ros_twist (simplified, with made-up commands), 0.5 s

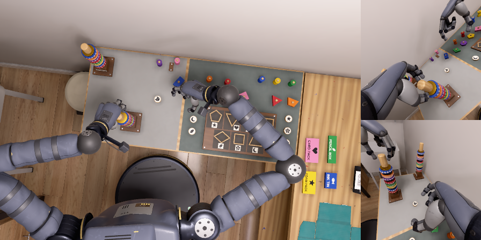R 484 -195 254, -31 39 -87, 78 62 0, 45, tips 14 5 121, 15 89 123, 7 43 74, -10 40 66, -21 39 59. L 447 40 304, 0 0 -100, -91 42 0, 38, tips 15 -20 125, 24 -73 125, 6 -73 126, -10 -40 66, -21 -39 59. Base. Camera 333 -174 1458, 7 -1 -100, -9 -100 0

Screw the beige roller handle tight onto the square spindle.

right_twist: {linear: {x: 0.000, y: 0.000, z: 0.000}, angular: {x: 0.00, y: 0.00, z: 0.00}}
right_gripper: {position: 0.045}
right_thumb: {thumb_x: 0.000, thumb_y: 0.000, thumb_z: 0.000}
right_index: {index_x: 0.000, index_y: 0.000, index_z: 0.000}
right_middle: {middle_x: 0.000, middle_y: 0.000, middle_z: 0.000}
right_ring: {ring_x: 0.000, ring_y: 0.000, ring_z: 0.000}
right_little: {little_x: 0.000, little_y: 0.000, little_z: 0.000}
left_twist: {linear: {x: 0.001, y: 0.001, z: 0.000}, angular: {x: 0.00, y: -0.01, z: 1.92}}
left_gripper: {position: 0.038}
left_thumb: {thumb_x: 0.000, thumb_y: 0.000, thumb_z: 0.000}
left_index: {index_x: 0.000, index_y: 0.000, index_z: 0.000}
left_middle: {middle_x: 0.000, middle_y: 0.000, middle_z: 0.000}
left_ring: {ring_x: 0.000, ring_y: 0.000, ring_z: 0.000}
left_little: {little_x: 0.000, little_y: 0.000, little_z: 0.000}
cmd_vel: {linear: {x: 0.000, y: 0.000}, angular: {z: 0.000}}
